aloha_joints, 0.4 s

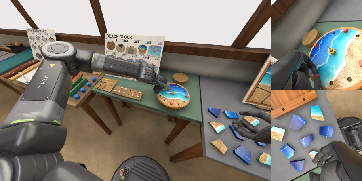R joints 93 74 -70 130 -90 88 30, 435 -271 899, 71 34 -61, -55 -26 -79, 20, tips 15 30 125, 21 65 125, 4 65 125, -13 65 121, -27 67 109. L joints 112 34 -110 109 59 -50 63, 539 55 825, 4 -2 -100, -89 46 -5, 2, tips 18 -35 106, 18 -58 108, 6 -45 63, -10 -43 56, -22 -41 51. Torso joints 176. Base. Camera 156 31 1254, 59 29 -75, 37 -93 -7
[1.946, 0.600, -1.924, 1.900, 1.025, -0.869, 1.092, 0.02, 0.018, -0.035, 0.106, 0.018, -0.058, 0.108, 0.006, -0.045, 0.063, -0.010, -0.043, 0.056, -0.022, -0.041, 0.051, 1.624, 1.290, -1.223, 2.273, -1.579, 1.541, 0.532, 0.21, 0.015, 0.030, 0.125, 0.021, 0.065, 0.125, 0.004, 0.065, 0.125, -0.013, 0.065, 0.121, -0.027, 0.067, 0.109, 0.176, 0.000, 0.000, 0.000]

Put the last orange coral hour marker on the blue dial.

[1.945, 0.598, -1.923, 1.901, 1.026, -0.873, 1.093, 0.00, 0.019, -0.049, 0.098, 0.020, -0.045, 0.101, 0.006, -0.045, 0.063, -0.010, -0.043, 0.056, -0.021, -0.041, 0.052, 1.626, 1.290, -1.221, 2.273, -1.577, 1.542, 0.532, 0.21, 0.015, 0.029, 0.125, 0.021, 0.065, 0.125, 0.005, 0.065, 0.125, -0.013, 0.065, 0.121, -0.027, 0.067, 0.109, 0.176, 0.000, 0.000, 0.000]
